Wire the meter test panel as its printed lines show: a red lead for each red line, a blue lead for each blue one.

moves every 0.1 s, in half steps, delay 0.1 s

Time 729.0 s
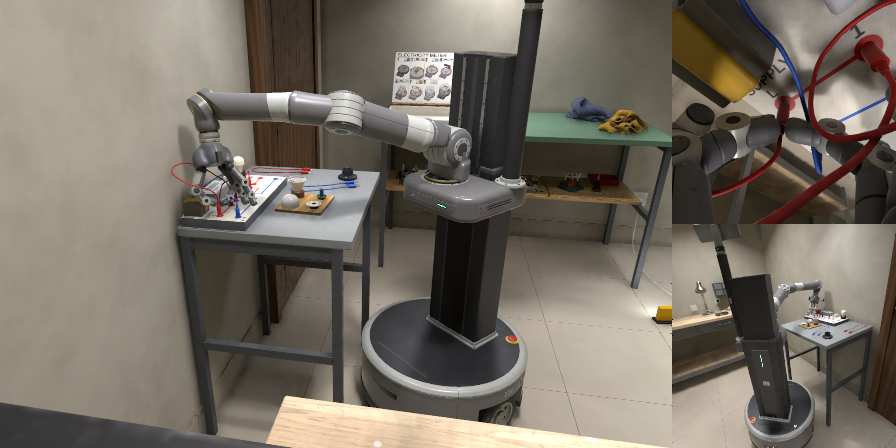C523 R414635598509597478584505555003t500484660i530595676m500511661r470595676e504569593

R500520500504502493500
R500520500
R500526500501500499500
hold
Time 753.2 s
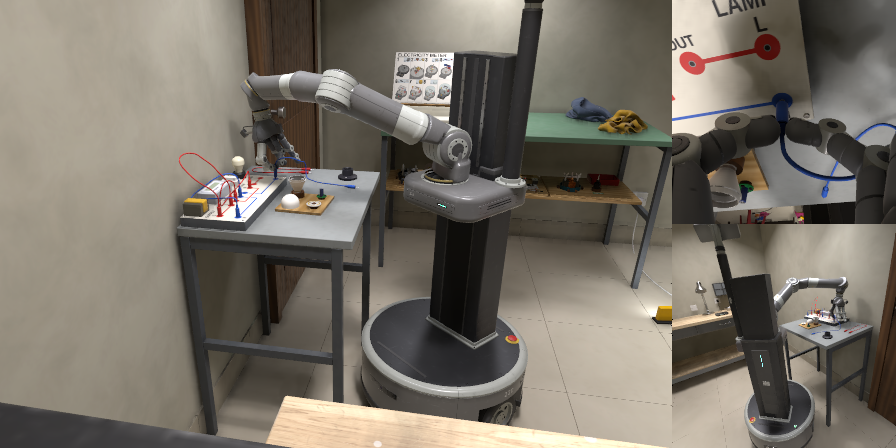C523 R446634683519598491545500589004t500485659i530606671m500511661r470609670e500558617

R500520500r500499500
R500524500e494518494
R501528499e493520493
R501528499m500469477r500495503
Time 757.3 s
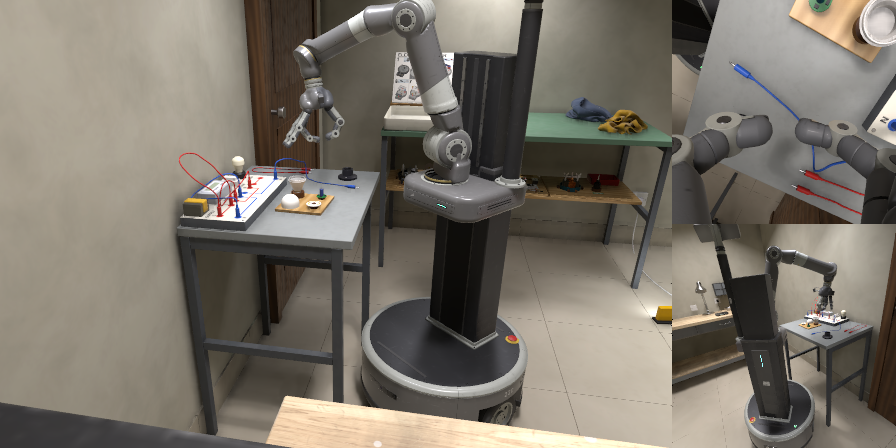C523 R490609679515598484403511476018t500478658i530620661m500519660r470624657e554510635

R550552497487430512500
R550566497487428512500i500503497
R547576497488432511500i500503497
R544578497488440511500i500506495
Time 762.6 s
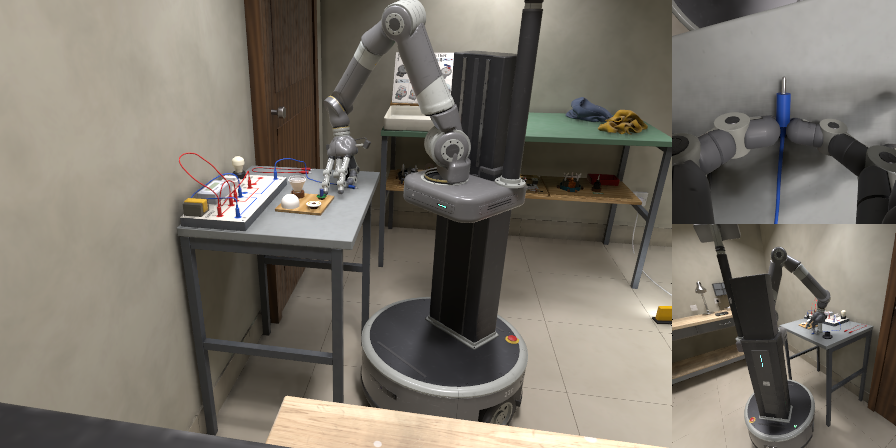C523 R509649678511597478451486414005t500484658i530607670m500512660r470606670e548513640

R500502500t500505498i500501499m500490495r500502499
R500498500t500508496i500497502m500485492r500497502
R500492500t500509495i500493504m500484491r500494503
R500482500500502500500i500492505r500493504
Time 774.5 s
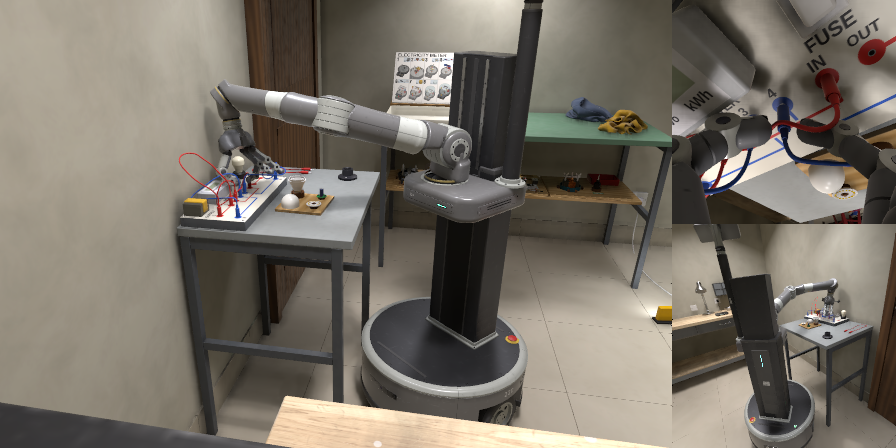C523 R424635647513598484578500562021t500477658i530623658m500521660r470629652e497573604

R501498501t500502500i500502498r500501499
Rm500499500r500499501
Ri500504496r500498502
Rr500498502
Rr500498502
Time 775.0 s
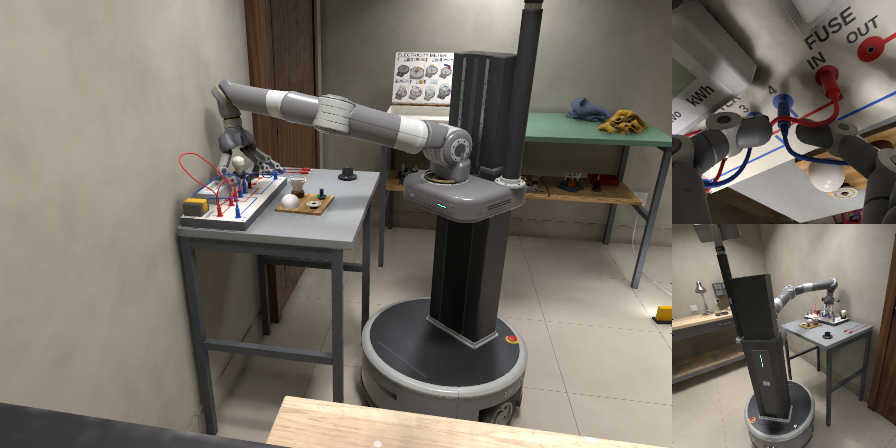C523 R424634647513598484578500562018t500478658i530622659m500520660r470628653e498573604

Ri500503497r500498502
Ri500503497r500498502
hold
Rt500502500m500498500r500499501
Rt500505500m500495500
R501498499499500501500
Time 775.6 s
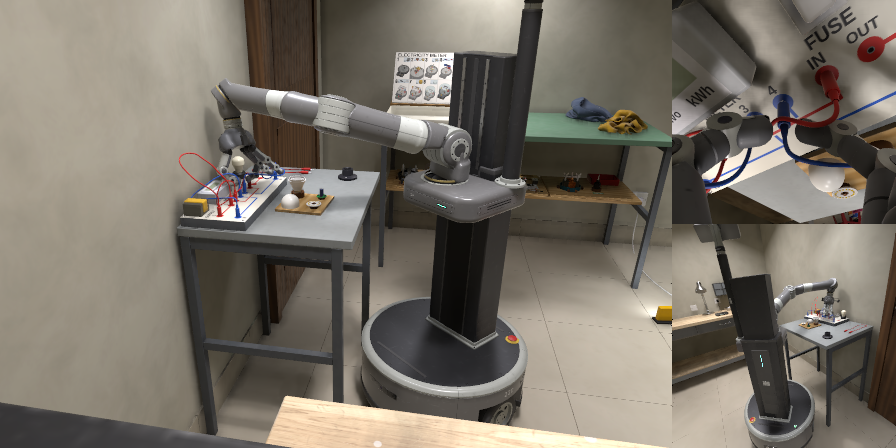C523 R424634647513598484578500562016t500479658i530621661m500519660r470625657e498573604

Rt500504500m500495500
Rt500504500m500495500
Rm500495500
Rt500504500m500495500
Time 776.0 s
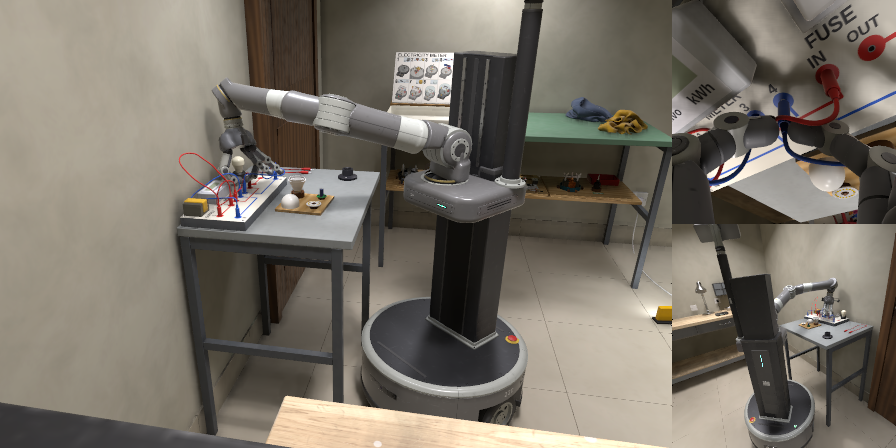C523 R424634647513598483578500562005t500484658i530621661m500513660r470625657e498572604

Rt500504500m500495500
Rt500502498m500497498
Rt500510494i500501499m500484491r500497502
Rt500517489i500498502m500474482r500494505
Rt500520486i500494505m500470477r500493506
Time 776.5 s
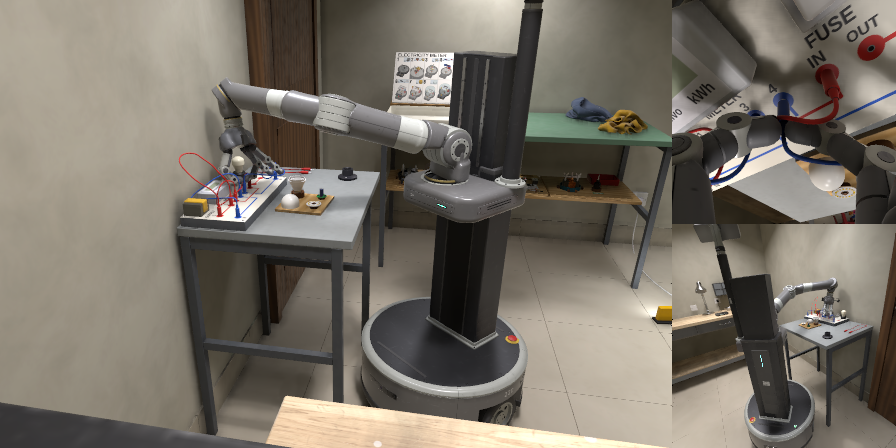C523 R424634647513598483578501562002t500486659i530620661m500511660r470623658e498572604

Ri500493505m500470477r500492506
R500504500i500492506m500469477r500492506
R500510500i500494504r500492506
R500514500i500494504r500492505
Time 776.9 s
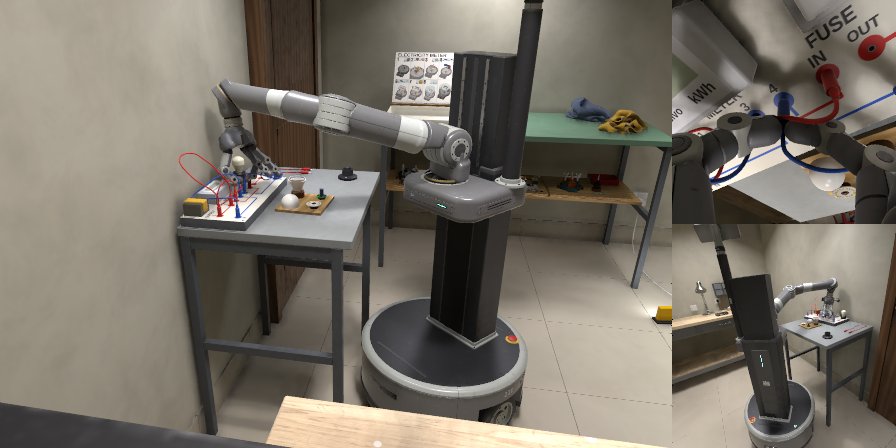C523 R424634647512598483578501562002t500486659i530612667m500511661r470614666e498572604

R501518501r500492505
R501524501i500496503r500493504
R500526500t500520486i500497502r500493504
R500528500i500499501r500494503
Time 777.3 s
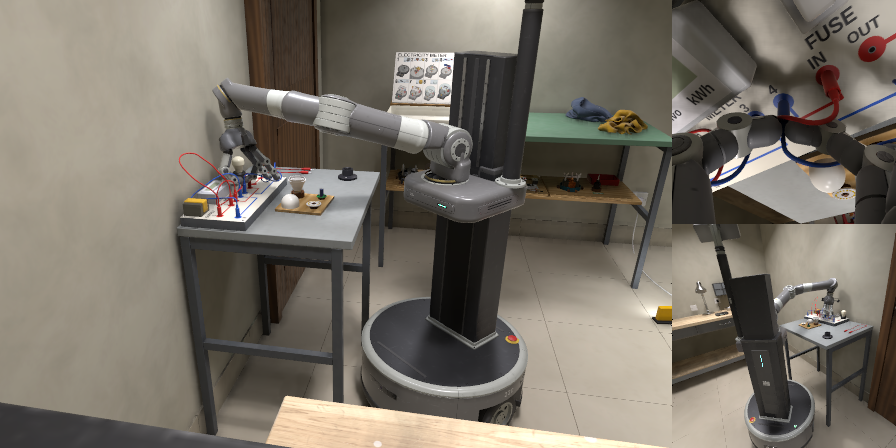C523 R424635647512598483578501562002t500486659i530607671m500511661r470605671e498573604

R501526499i500502499r500495502
R501528499e495524491
Rr500496502e496520493
hold
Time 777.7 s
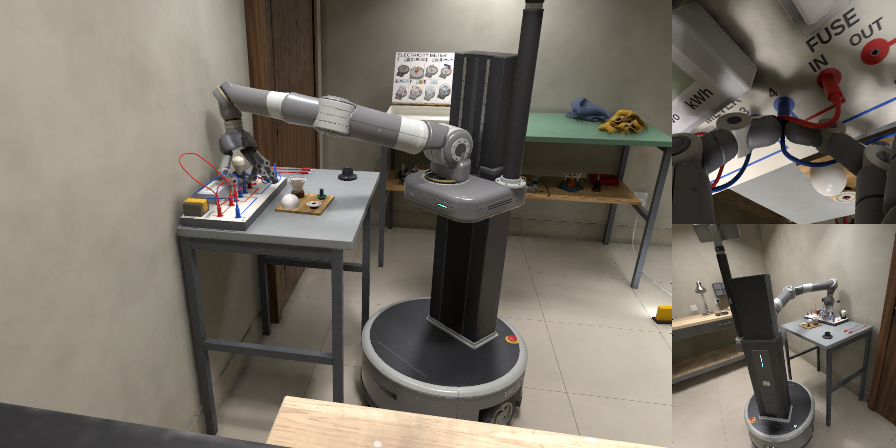C523 R424636647512598483578501562002t500485658i530607671m500511660r470598675e497574604

hold
R501526499r500498501
R500514500t500518488i500504497m500473482r500503498
R499502501500500500500t500508494i500510493m500487492r500515492
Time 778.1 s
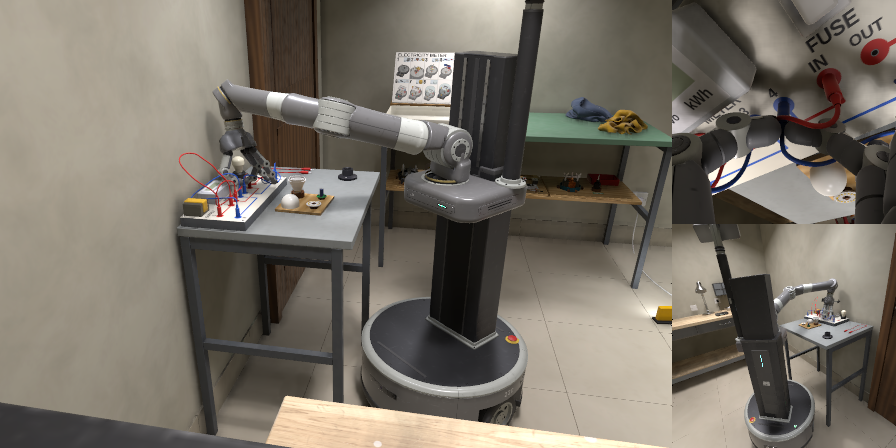C523 R424636647512598483579501562002t500485659i530606671m500511660r470595676e497574604

R499500501t500497499m500504499r500520488
R500498500t500493500i500516487m500509500r500520487
R500490500t500492500i500511491m500511501r500515489
R500478500t500494500i500509492m500508501r500511491
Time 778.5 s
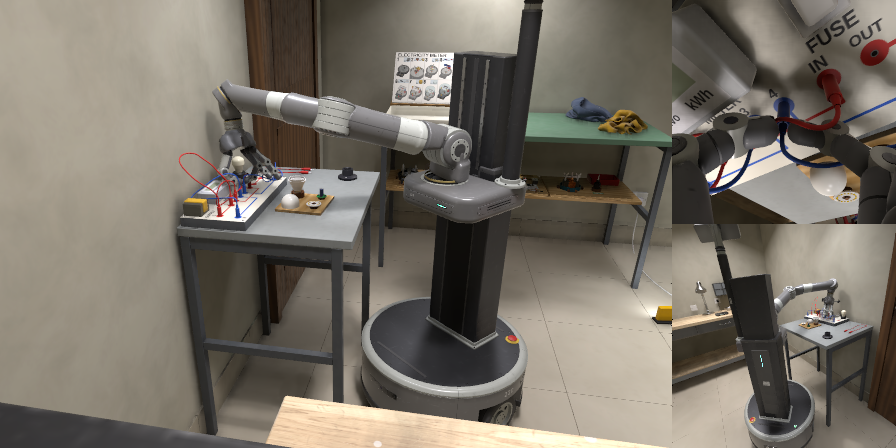C523 R424635647512598483579501562014t500480658i530619662m500517660r470619662e498573604

R500460500t500498500i500505496m500502501
R501442501i500504497
R504422502m500499500r500501499
R508412503
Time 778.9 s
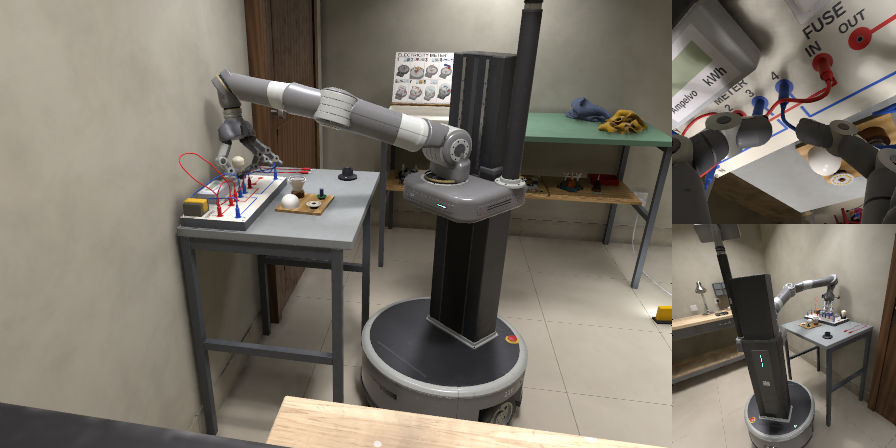C523 R424625647512598483579501562019t500478658i530624658m500520660r470625657e499568606

R511418503
R513434505e511466517
R510454504
R507474504
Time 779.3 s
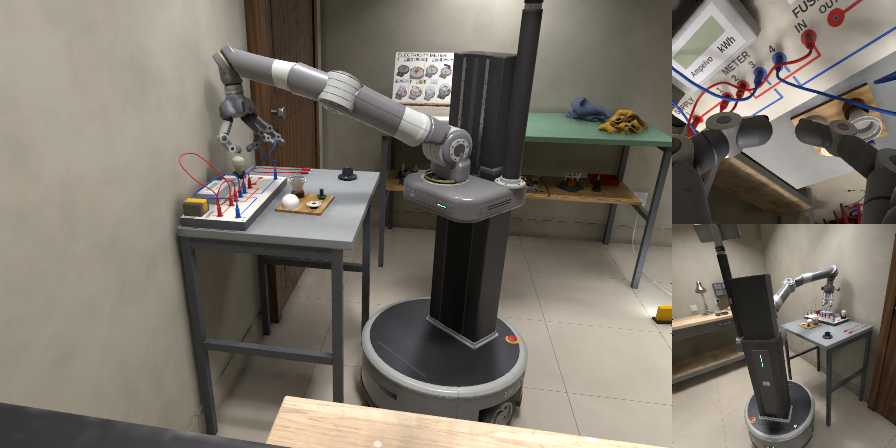C523 R426608648511598483579501562018t500478658i530624658m500519660r470625657e502558610

R504488502
hold
Ri500503496
hold
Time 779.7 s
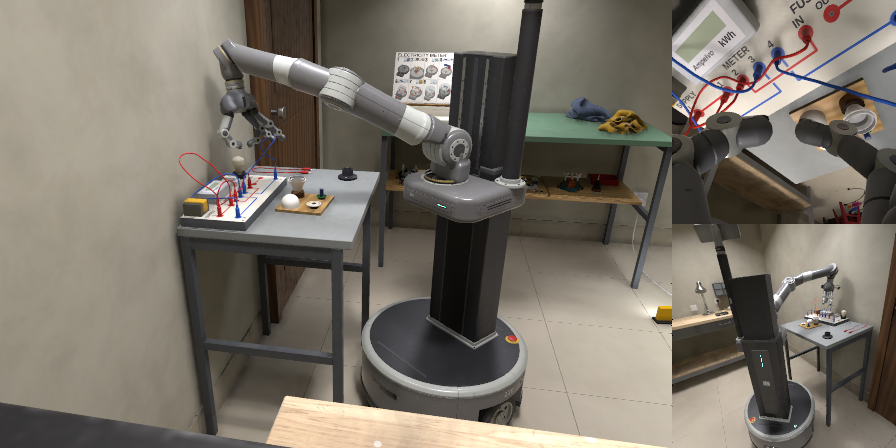C523 R427605648511598483579502562018t500478658i530622659m500519660r470625657e503556611

Ri500505494
Ri500505494
Ri500506493
R497500494i500507492
R492500486i500507492
R486498477i500508491
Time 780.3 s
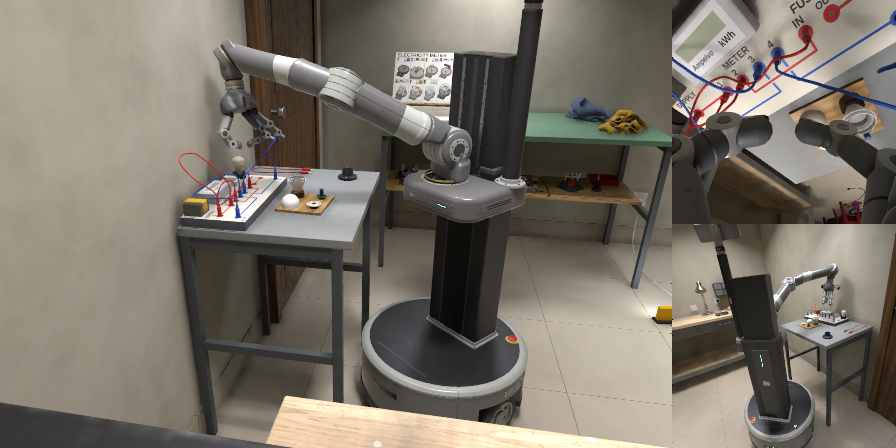C523 R427605647512598483579502562018t500478658i530621660m500519660r470625657e503556611

R482494473i500508491
R485486476i500504496
R488478481i500502498
R493472490
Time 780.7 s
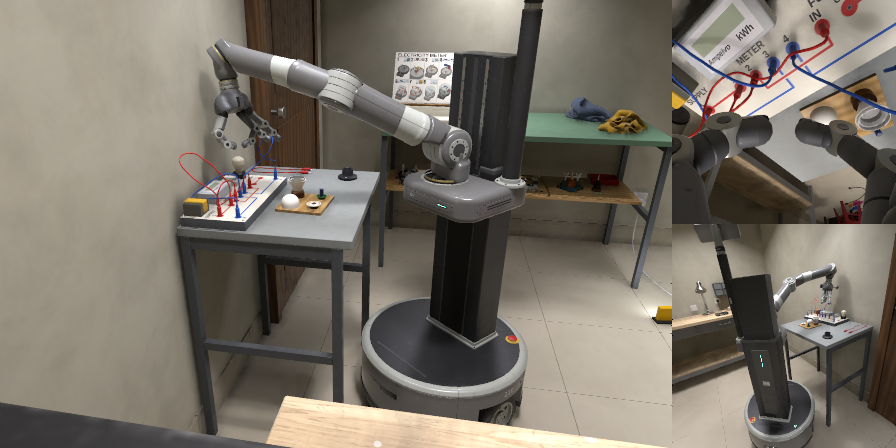C523 R423604642512598483579501562018t500478658i530623658m500519660r470625657e502557612

R497472494i500502498e505480520
R500482497
R500492500
hold
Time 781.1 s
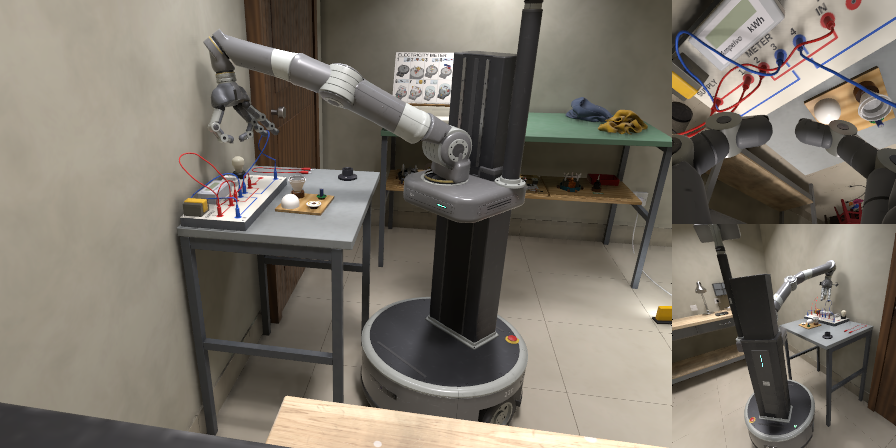C523 R422599641512598483579501562018t500478658i530621660m500519660r470625657e503554615

Ri500504496
Ri500502498
Ri500494505
Ri500488509
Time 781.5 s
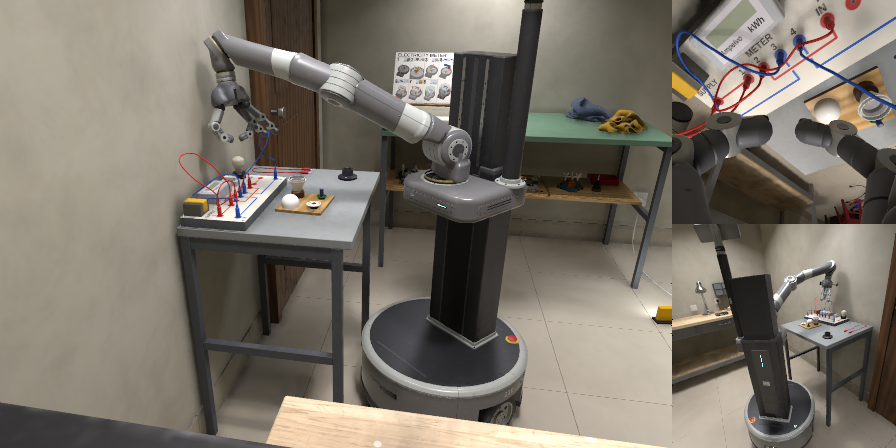C523 R422599641512598483579501562018t500478658i530618663m500519660r470625657e503554615

Ri500491507
Ri500482511
Ri500482510
Ri500481510
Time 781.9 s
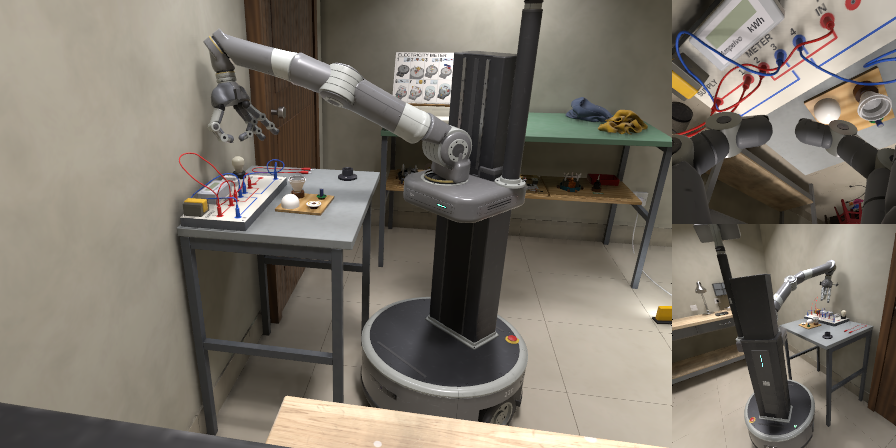C523 R422599641512598483579501562018t500478658i530599675m500519660r470625657e503554615

Ri500483507
Ri500487505
Ri500491503
Ri500492502
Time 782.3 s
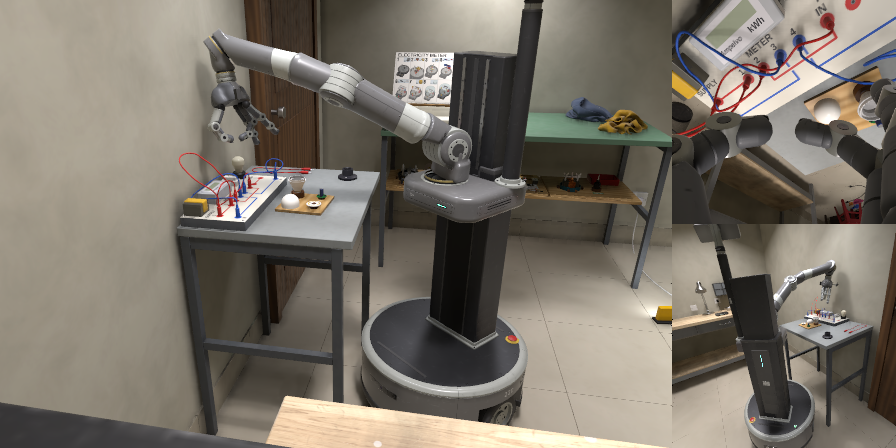C523 R422599641512598483579501562018t500478658i530583682m500519660r470625657e503554615

hold
Ri500494501
Ri500518493
R503496503500494500500i500546475
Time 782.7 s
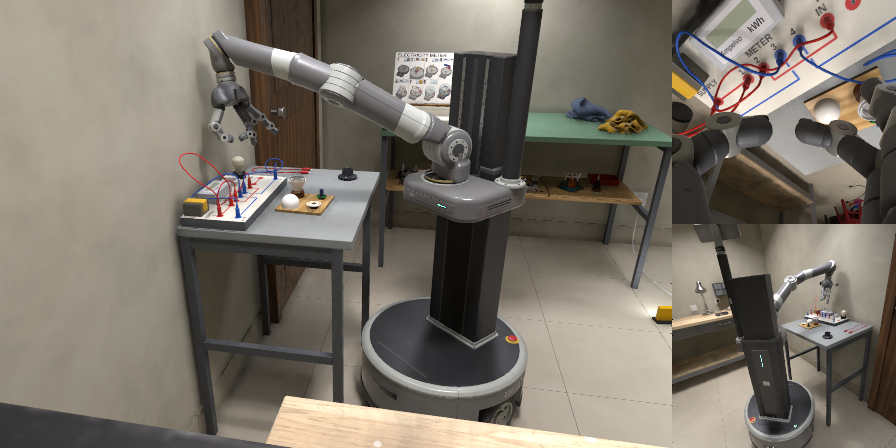C523 R422599641512598483579501562018t500478659i530576684m500519660r470625657e503554615

R505492509499488501500
R509494521496476504500
R515498533496462507500i500511491
R522500543494448508500t500499501
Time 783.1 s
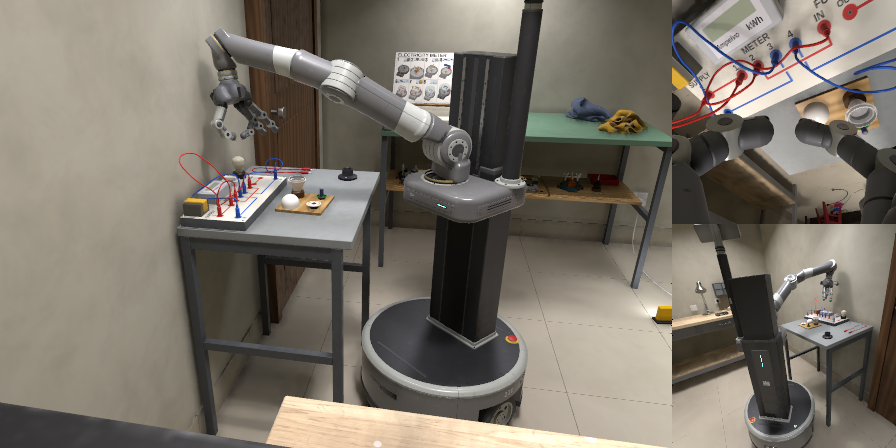C523 R424598644512598483569504573017t500479657i530621660m500519660r470625657e504552617

R527498552493436510500
R530498560493430510500
R530498560493428510500
R528500559491426511500
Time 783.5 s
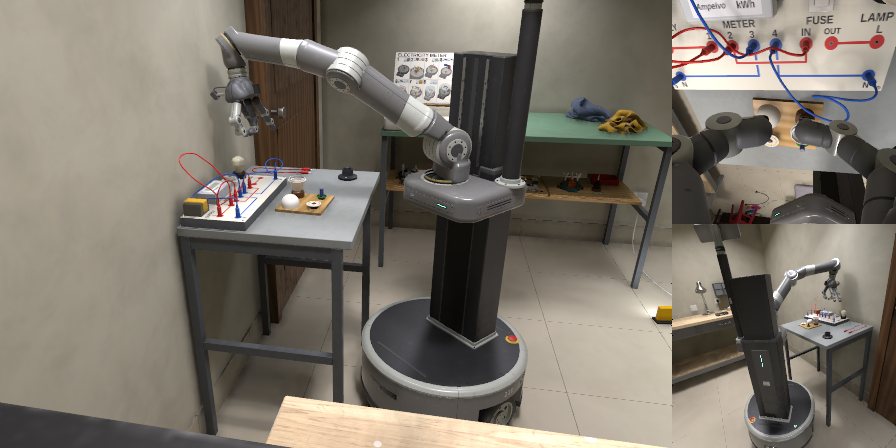C523 R431598658513598484517514597018t500478658i530624657m500519660r470625657e509543624

R530500560491426511500
R531498562493428510500e516476534
R530498560493428510500e515480533
R528500559490428510500
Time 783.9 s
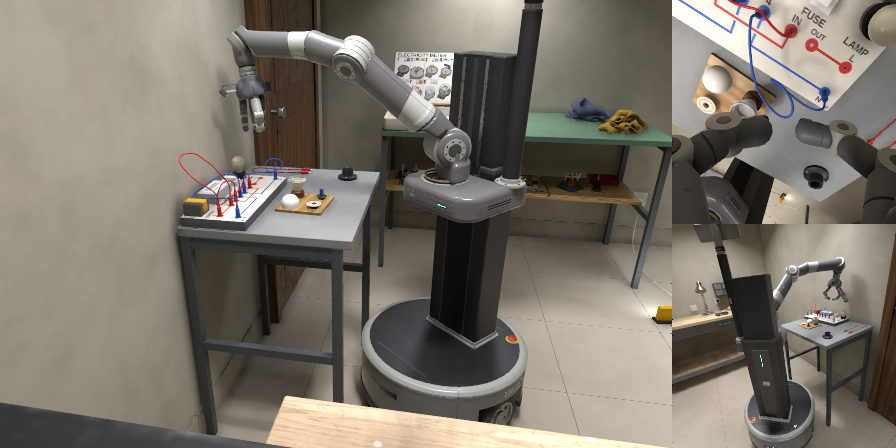C523 R437598670514598484467519592018t500478658i530624657m500519660r470625657e512538630

R530500560490428510500
R530500560490428510500
R530500560490426510500
R530500560491428508500
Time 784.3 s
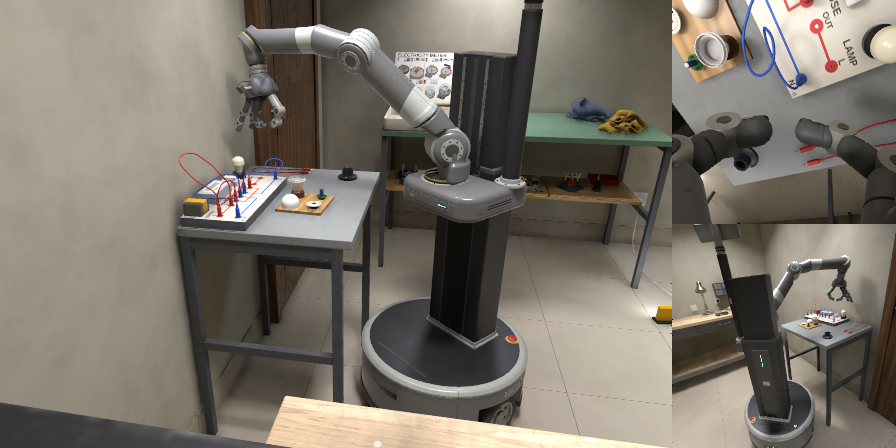C523 R444598683515598485421521558018t500478658i530624657m500519660r470625657e516534640

R530498560491428508500
R530498560490426510500
R530500560490428510500
R530500560488428508500
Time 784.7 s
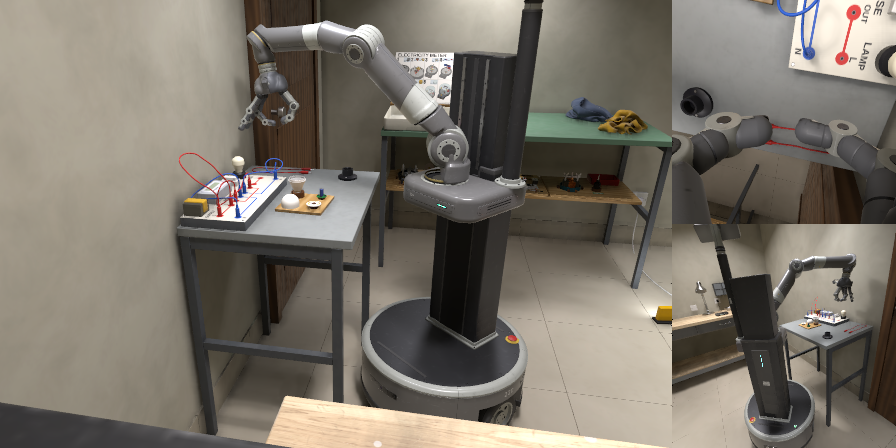C523 R450598697516598486402517504018t500478658i530624657m500519660r470625657e520531649

R530500560488428508500
R528500562488428508500
R530500560488426508500
R530504560488428508500e509502533
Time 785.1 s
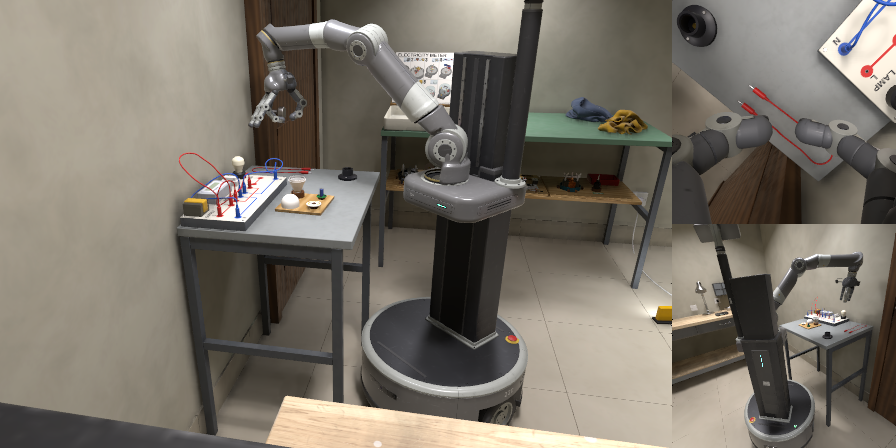C523 R457598710517598487414508449018t500478658i530624657m500519660r470625657e523531658

R530508560488428508500e508504531
R527524557488430508500
R527540554490434507500
R521556546491444505500
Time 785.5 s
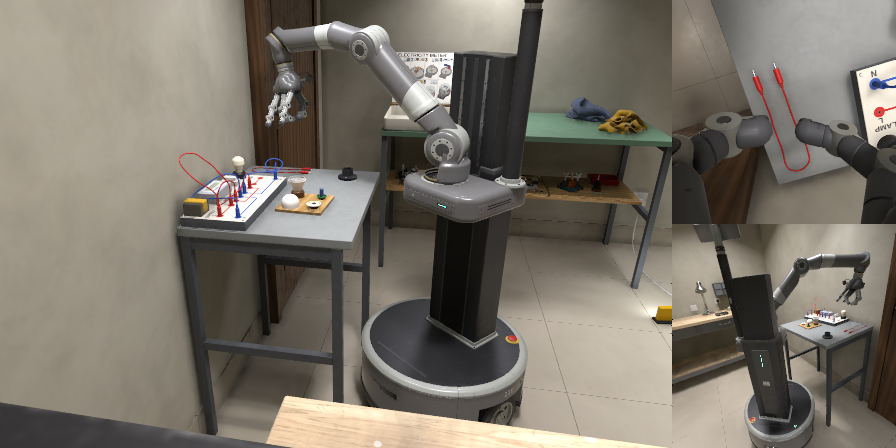C523 R464602723518598487454497411018t500478658i530624657m500519660r470625657e526531666

R516570534493458504500
R511578520497474503500
R505582509499488501500
R501580501
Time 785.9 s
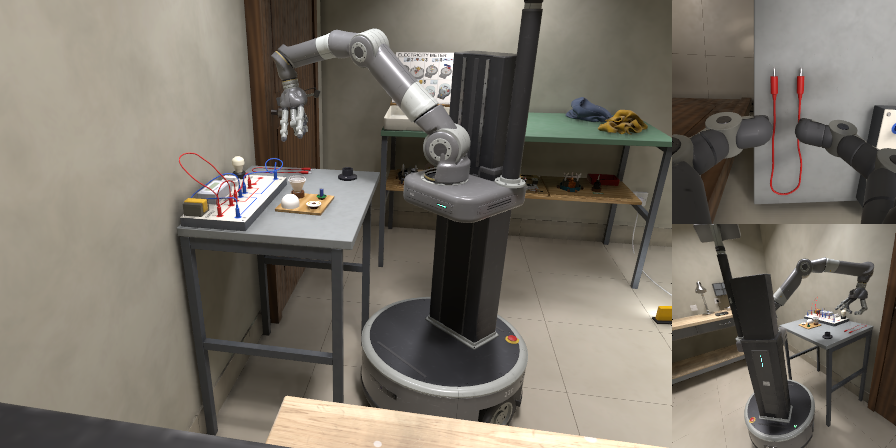C523 R467618730519597488481491402018t500478658i530624657m500519660r470625657e526534672

R501580501
R500570500i500501500
R500558500
R500542500
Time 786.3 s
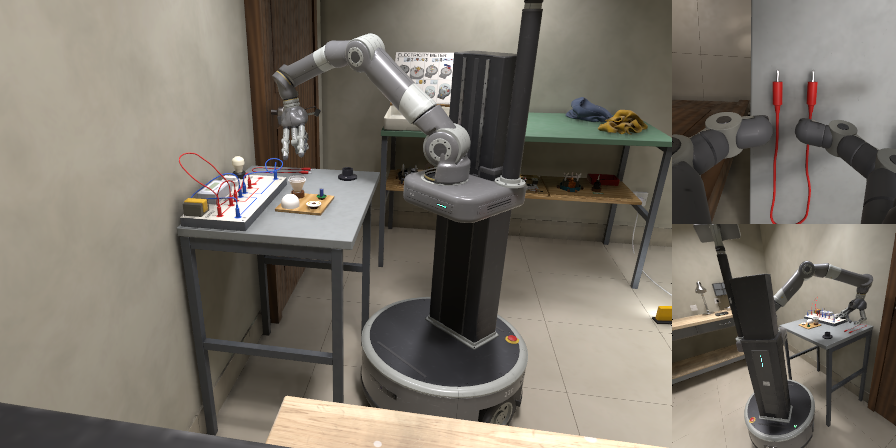C523 R467634730519597487481491402018t500478658i530625656m500519660r470625657e523538674

R500524500
R501510499
hold
hold
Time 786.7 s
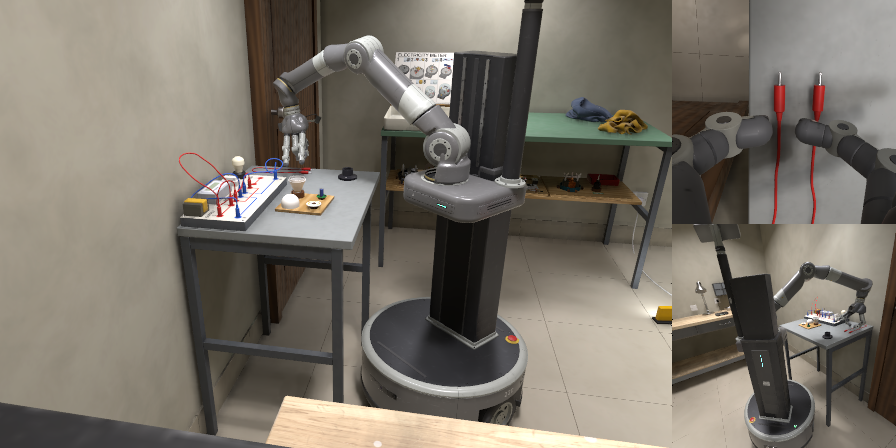C523 R467640730519597488481491402018t500478658i530625657m500519660r470625657e522539675

hold
hold
R500510500500496500500
R500520500
R500526500500496500500
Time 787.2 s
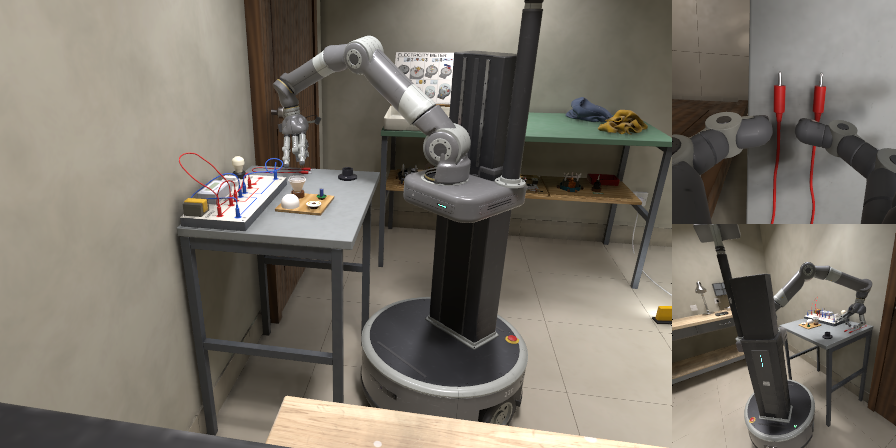C523 R467641730519597488483491402018t500478658i530625657m500519660r470625657e522539675

R501526499500494503500
R501524499
R501522501500500500500
R500518500
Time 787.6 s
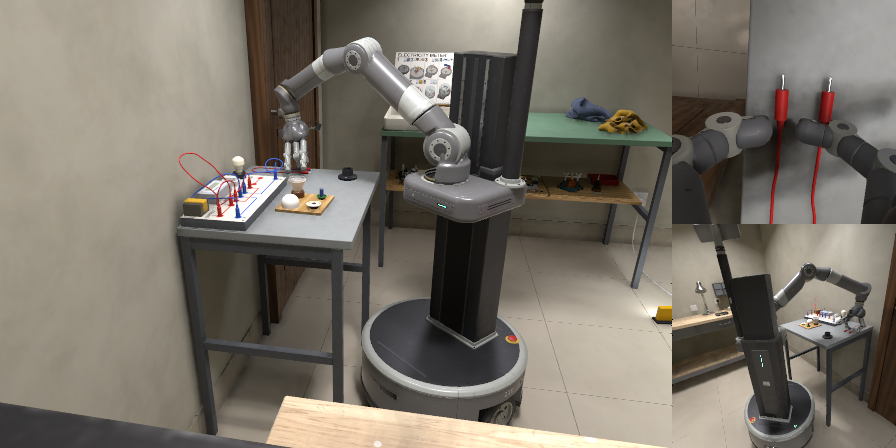C523 R467647730519598488486491401018t500478658i530625657m500519660r470625657e521540676

R500512500
hold
R500502500
hold
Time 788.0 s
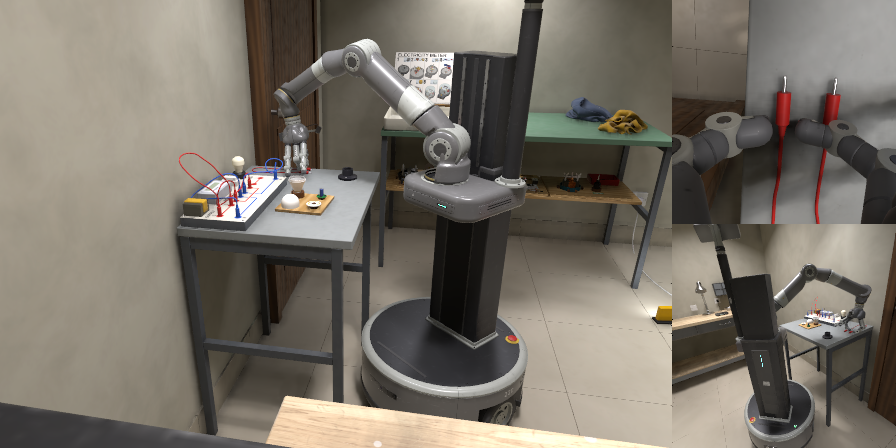C523 R467649730519597488485491402018t500478658i530625657m500519660r470625657e520542676

hold
Rt500504500m500496500
Rt500505500m500495500
Rt500505500m500495500
Rt500504500m500495500
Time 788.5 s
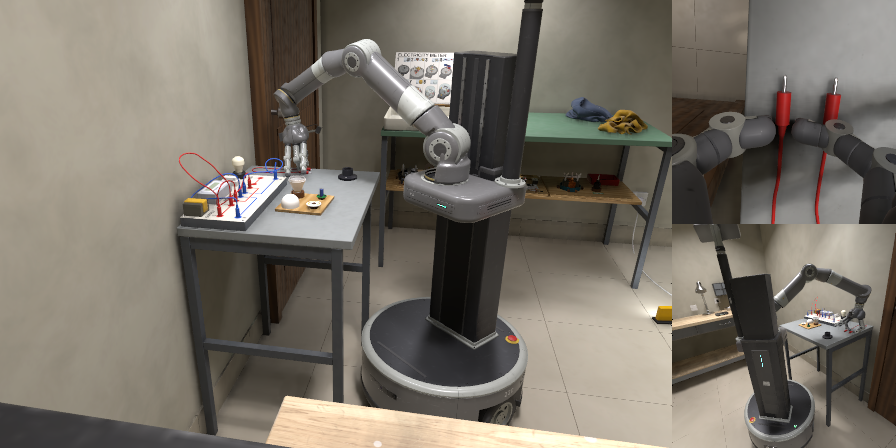C523 R467649730519598488485491402011t500482658i530625657m500516660r470625657e520542676

Rt500503500m500495500
Rt500504500m500495500
Rt500500499m500498499
Rt500501498i500497502m500495497r500496503
Ri500495505r500493506
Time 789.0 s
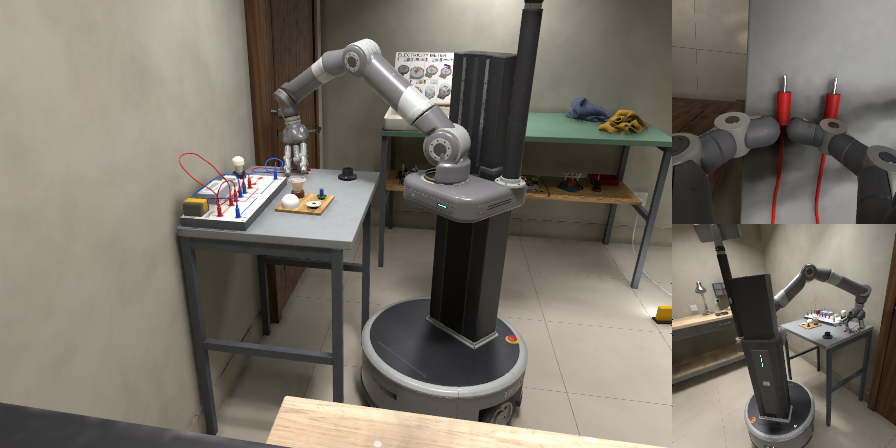C523 R467649730519598488485491402005t500484658i530625657m500512661r470625657e520542676

Rt500503498i500493506m500495497r500492506
Rt500504498i500492506m500495497r500493506
R500500500i500492506m500494497r500492506
Rt500505498i500492506m500493497r500492505
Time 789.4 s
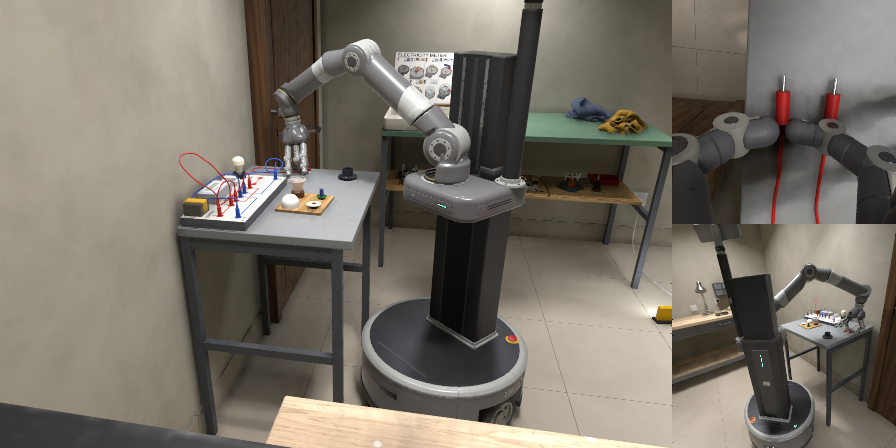C523 R467649730519598488485491402005t500484658i530617663m500511660r470617663e520542676

Ri500492505m500492496r500492505
Ri500492505r500492505
R500498500t500506497i500493504m500490495r500492505
R500492500i500494503r500492505
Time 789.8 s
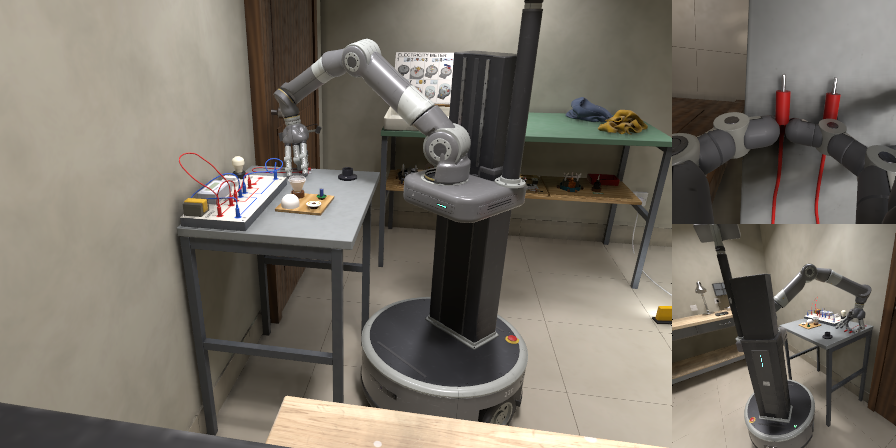C523 R467649730519598488485491402004t500484658i530607670m500511660r470608669e520542676

R500480500t500508496m500489494
R502462496501506499500m500488494r500496502
R504446490504514496500t500509495i500499501m500487493
R509444483509528495500i500498501m500486492r500499500
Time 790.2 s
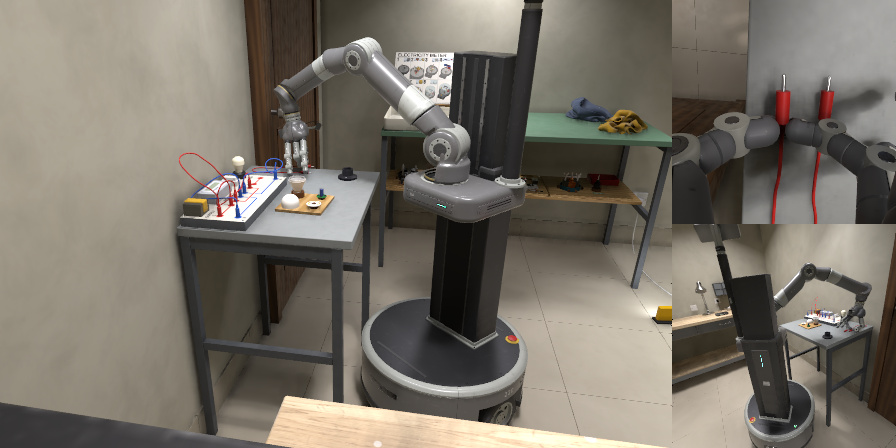C523 R467644730519597488483491402004t500484658i530601673m500511660r470601674e521540675

R512454475510542493500r500498501
R514472465513556490500t500510494i500497501m500485491r500497501
R515488461517566489500i500497501r500497502
R514496459520570489500e494484448
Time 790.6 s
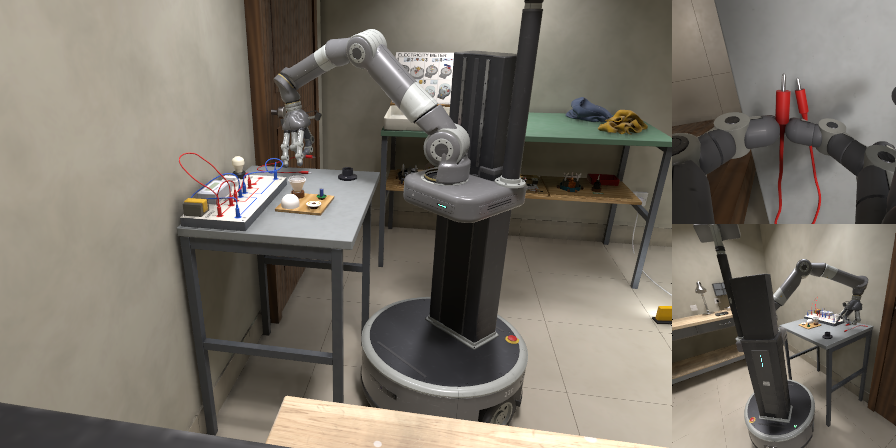C523 R470634724520597490453500412004t500484658i530599674m500511660r470599674e524534668

R512498458520572489500i500497501r500497501
R510498458520572489500
R510500458519572491500
R507500458520574492500
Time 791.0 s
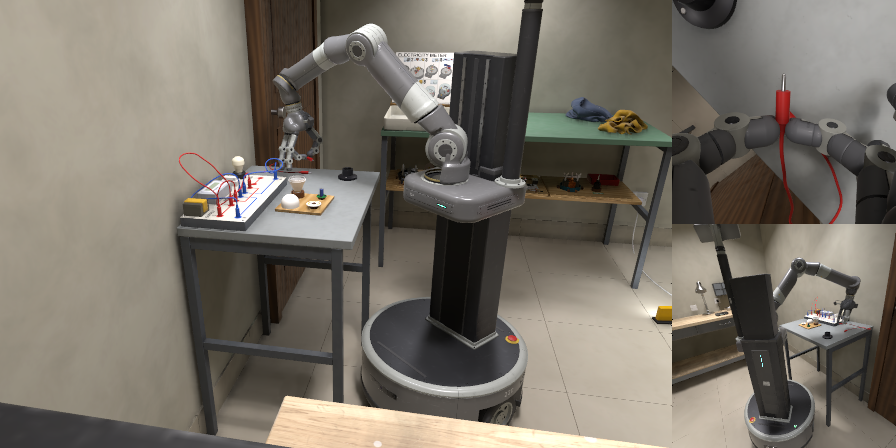C523 R472634715523597493415517451004t500484658i530595675m500511660r470595676e523530656

R504500458521572491500
R502500459521572491500
R501500460523572492500
R498500460523572492500
